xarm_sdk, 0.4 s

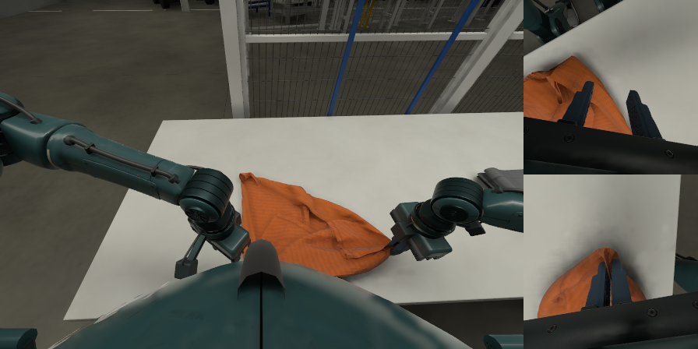R 308 -331 866, 1 0 -100, -100 -9 -1, 5. L 280 78 916, 0 0 -100, 59 81 0, 44. Base. Head 0 48. Camera 108 0 1360, 67 0 -74, 0 -100 0
right.set_servo_cartesian([308.4, -330.9, 866.0, -179.2, 0.1, -84.8])
right.set_gripper_position(36)
left.set_servo_cartesian([279.8, 77.7, 916.3, 179.9, -0.1, 144.0])
left.set_gripper_position(343)
base.move(0.0, 0.0, 0.0)
head.move(-0.1, 48.1)

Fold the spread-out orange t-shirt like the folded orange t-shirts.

right.set_servo_cartesian([310.0, -352.1, 868.1, -179.2, 0.0, -84.8])
right.set_gripper_position(12)
left.set_servo_cartesian([279.4, 67.0, 920.5, 179.9, -0.2, 135.3])
